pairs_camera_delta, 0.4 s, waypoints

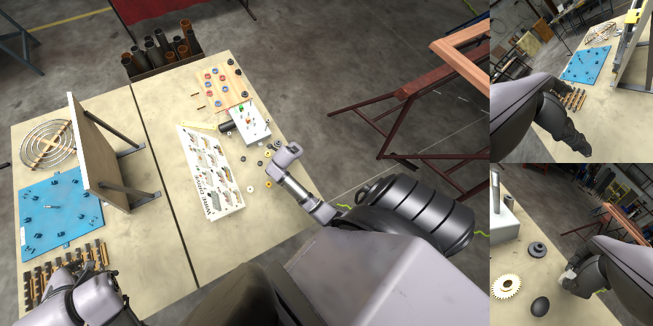R 219 -44 846, 0 32 95, 71 -67 22, 13, tips 15 32 124, 22 61 125, 5 59 125, -11 40 58, -27 38 54. L -441 314 480, 0 32 95, 99 16 -6, 96, tips 15 12 123, 26 -105 124, 5 -106 125, -16 -106 122, -40 -102 103. Base. Camera 842, 0 -32 -95

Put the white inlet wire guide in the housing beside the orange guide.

R: position x=-14 y=-15 z=-12 rotation rx=-0.1 ry=-5.6 rz=-17.2 grip=-13 thumb thumb_x=+4 thumb_y=+31 thumb_z=-14 index index_x=-1 index_y=-17 index_z=-7 middle middle_x=+0 middle_y=-17 middle_z=-9 ring ring_x=+0 ring_y=+1 ring_z=-2 little little_x=+0 little_y=+1 little_z=-1 | L: position x=+0 y=+0 z=+0 rotation rx=+0.0 ry=+0.1 rz=+0.1 | base forward=+0 left=+0 turn_left=+0.0
